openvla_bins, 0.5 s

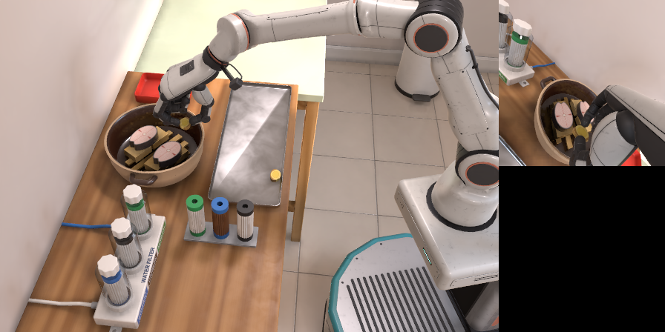R -163 -106 1357, -3 66 75, -99 5 -9, 8, tips 24 46 155, 25 89 156, 9 62 101, -14 58 90, -30 56 81. Base. Camera 1048, 1 -67 -74

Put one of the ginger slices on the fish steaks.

92 159 116 129 121 120 13 128 128 128 128 128 128 128 128 128 128 128 128 128 128 128 128 128 128
